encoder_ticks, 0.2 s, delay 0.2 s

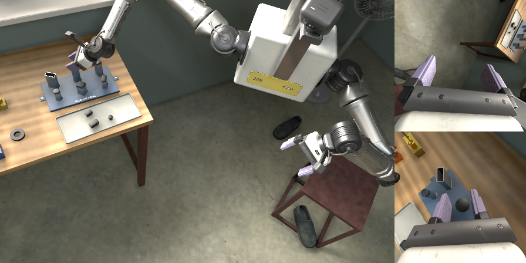R joints 52 120 -98 105 27 -42 -66, 150 -814 120, 15 -74 -65, -98 -20 0, 42. L joints 72 38 -49 126 89 -88 -125, 427 83 318, 17 -54 -83, -51 -77 39, 94. Torso joints 322. Camera 968 -264 1175, -53 2 -85, -22 96 16
2643,3414,932,3245,2356,1571,1298,42,2872,2480,1487,3482,3063,1043,624,94,322

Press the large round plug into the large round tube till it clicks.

2640,3420,938,3249,2358,1571,1296,2,2872,2480,1487,3482,3063,1043,624,94,322
